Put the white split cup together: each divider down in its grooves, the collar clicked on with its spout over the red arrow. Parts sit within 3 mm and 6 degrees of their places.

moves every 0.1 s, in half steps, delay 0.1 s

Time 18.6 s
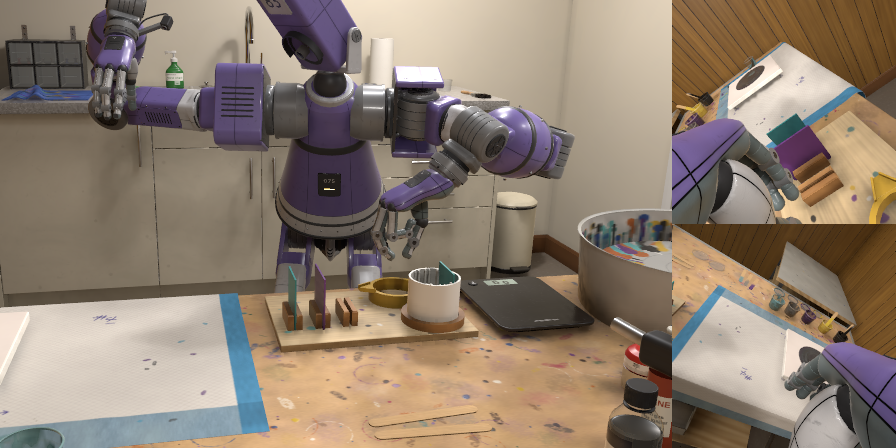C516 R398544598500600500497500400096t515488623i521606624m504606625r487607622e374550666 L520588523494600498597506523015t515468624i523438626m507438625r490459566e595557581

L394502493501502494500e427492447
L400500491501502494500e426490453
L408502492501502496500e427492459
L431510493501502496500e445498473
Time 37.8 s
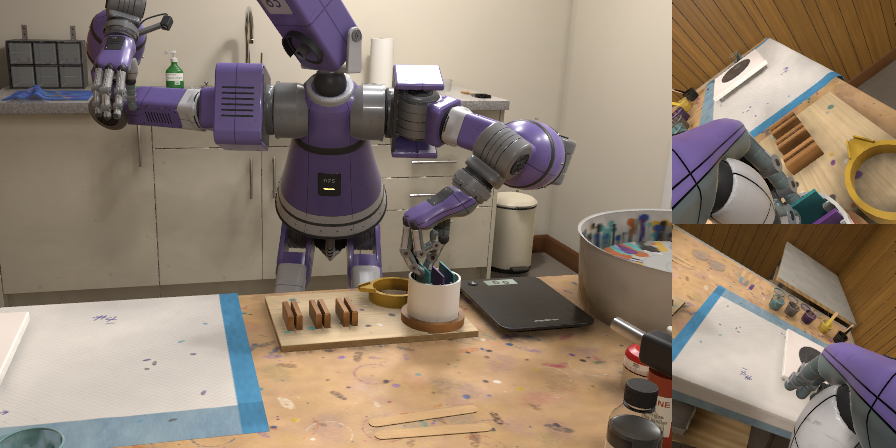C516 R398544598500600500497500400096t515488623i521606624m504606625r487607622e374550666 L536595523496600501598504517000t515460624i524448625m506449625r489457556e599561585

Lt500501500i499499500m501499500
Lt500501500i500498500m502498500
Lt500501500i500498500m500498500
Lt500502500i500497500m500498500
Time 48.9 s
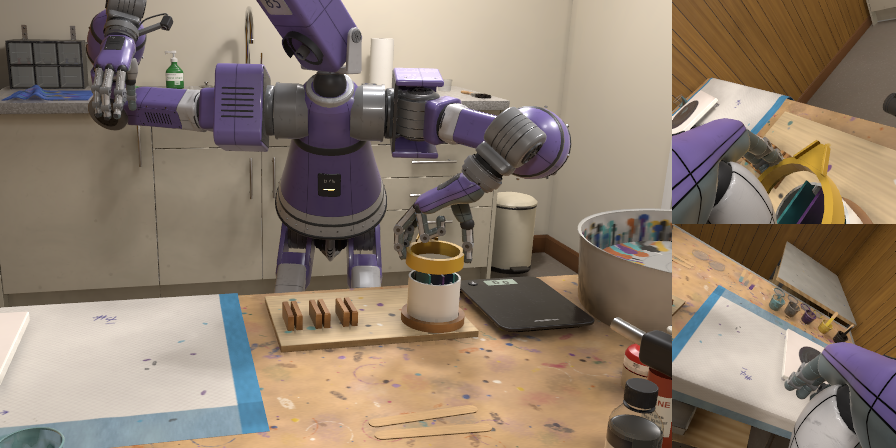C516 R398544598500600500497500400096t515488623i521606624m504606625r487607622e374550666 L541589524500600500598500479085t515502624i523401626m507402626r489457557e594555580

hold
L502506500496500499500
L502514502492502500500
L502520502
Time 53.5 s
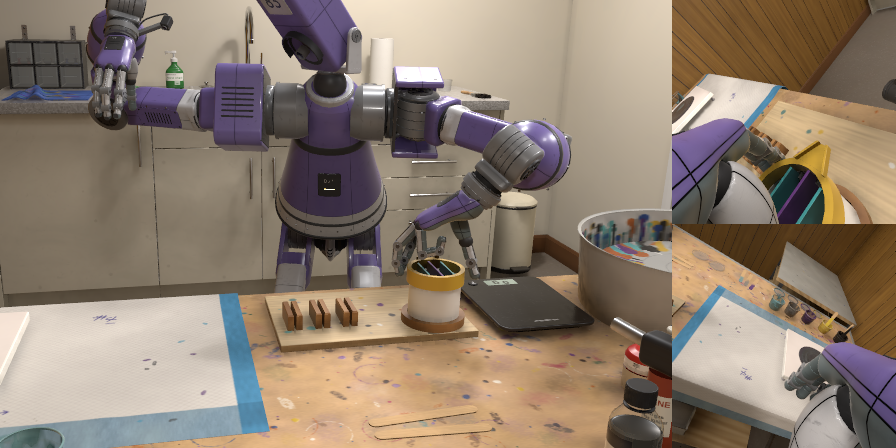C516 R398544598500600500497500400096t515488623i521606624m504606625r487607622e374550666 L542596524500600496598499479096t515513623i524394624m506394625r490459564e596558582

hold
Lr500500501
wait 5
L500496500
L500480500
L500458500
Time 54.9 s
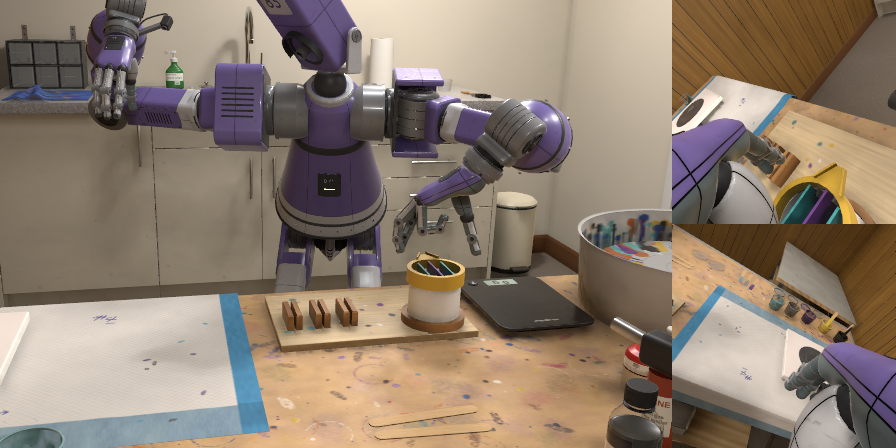C516 R398544598500600500497500400096t515488623i521606624m504606625r487607622e374550666 L541582525500600498599500485096t515513623i524394624m506394625r490460566e598551583

L504426565502464500500
L505434569500466500500
L505452558500472502500
L503468540502480502500
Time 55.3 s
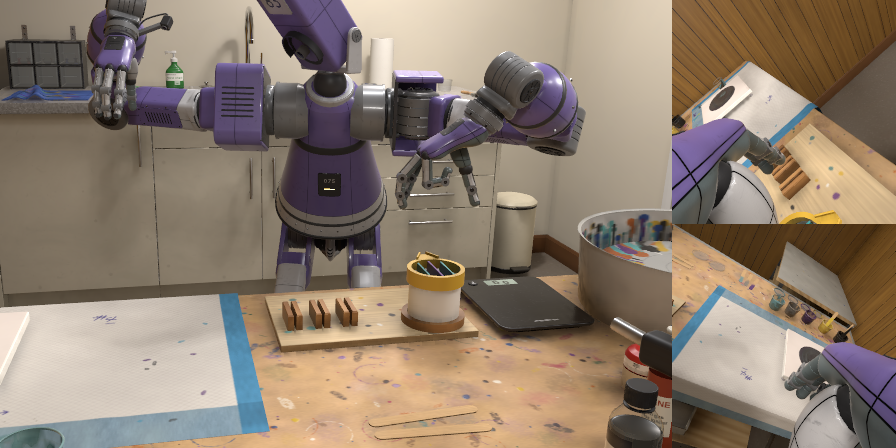C516 R398544598500600500497500400096t515488623i521606624m504606625r487607622e374550666 L543567538501600499600499510096t515513623i524394624m506394625r490460566e607546593

L500484520502488502500
L500494508
hold
hold
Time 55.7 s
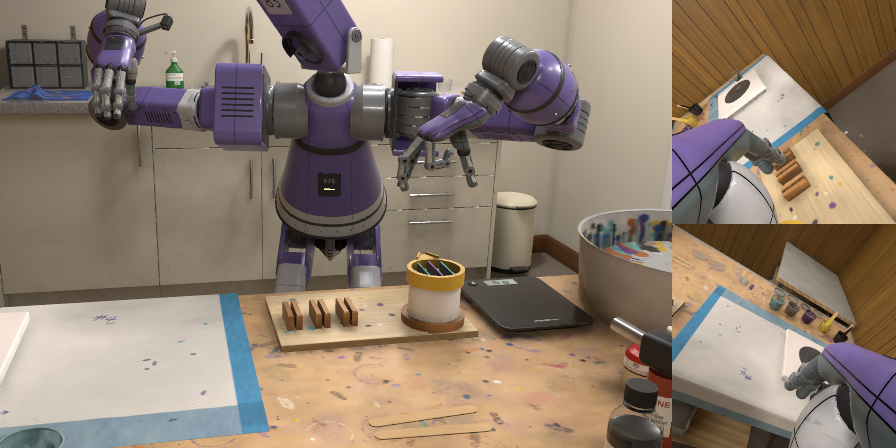C516 R398544598500600500497500400096t515488623i521606624m504606625r487607622e374550666 L543564542500600500599500517096t515513623i524394624m506394625r490460566e609546595

hold
hold
hold
hold
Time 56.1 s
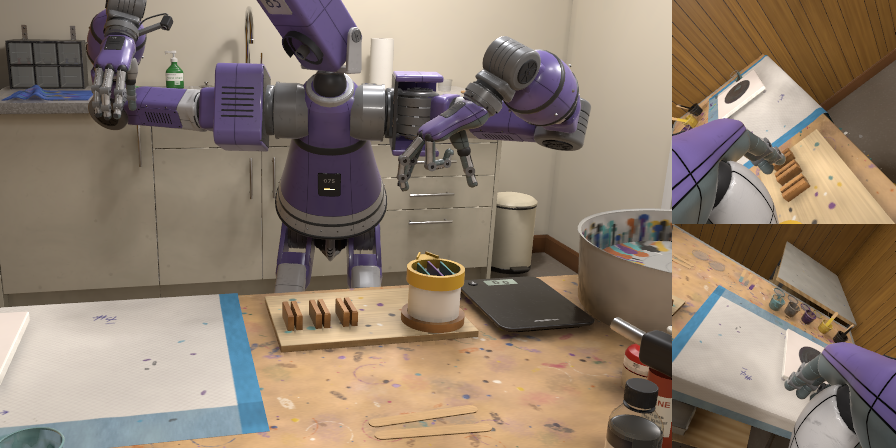C516 R398544598500600500497500400096t515488623i521606624m504606625r487607622e374550666 L543564542500600500599500517096t515513623i524394624m506394625r490460566e609546595

hold
hold
hold
hold
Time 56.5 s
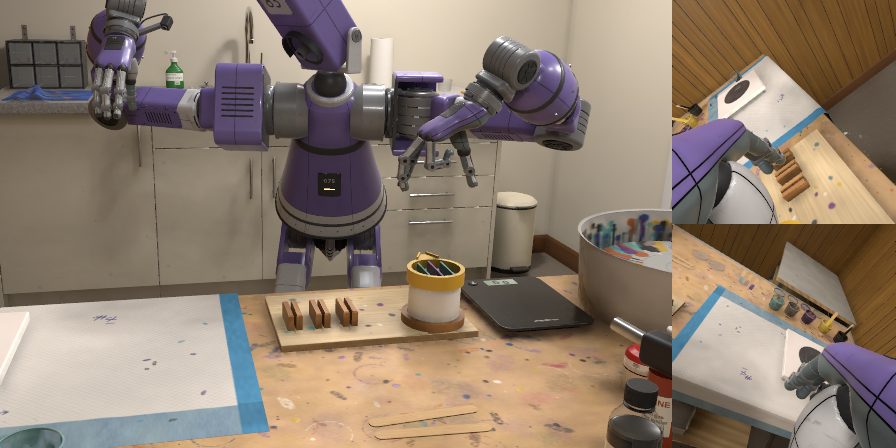C516 R398544598500600500497500400096t515488623i521606624m504606625r487607622e374550666 L543564542500600500599500517096t515513623i524394624m506394625r490460566e609546595

done
